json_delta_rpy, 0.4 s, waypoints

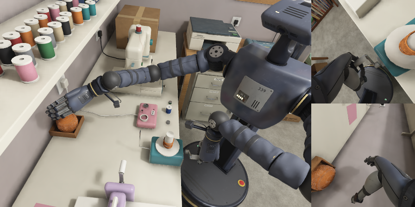R 727 -462 956, 44 -75 -50, 86 50 0, 96, tips 15 -18 120, 21 112 121, 4 112 122, -13 113 118, -28 110 98. L 359 -16 813, -35 -36 -87, -61 -62 50, 0, tips 17 -41 105, 20 -53 108, 6 -44 66, -10 -42 59, -22 -41 53. Camera 848 154 1506, -53 -51 -68, -75 66 9

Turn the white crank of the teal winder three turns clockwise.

{"right": {"position": {"x": 0.1, "y": 0.3, "z": 0.3}, "thumb": {"thumb_x": 0.6, "thumb_y": 0.0, "thumb_z": -0.3}, "index": {"index_x": -0.1, "index_y": -0.6, "index_z": 0.2}, "middle": {"middle_x": 0.1, "middle_y": 0.0, "middle_z": 0.0}, "ring": {"ring_x": -0.1, "ring_y": 0.2, "ring_z": -0.1}, "little": {"little_x": 0.1, "little_y": 0.2, "little_z": -0.1}}, "left": {"position": {"x": -29.2, "y": -29.3, "z": 1.7}, "rotation": {"roll": 0.0, "pitch": 0.1, "yaw": -0.1}, "thumb": {"thumb_x": 0.6, "thumb_y": -1.2, "thumb_z": -0.5}, "index": {"index_x": 0.0, "index_y": 2.3, "index_z": -1.1}, "middle": {"middle_x": 0.0, "middle_y": 0.0, "middle_z": 1.3}, "ring": {"ring_x": 0.0, "ring_y": 1.0, "ring_z": 0.2}, "little": {"little_x": 0.0, "little_y": 1.1, "little_z": 1.2}}}
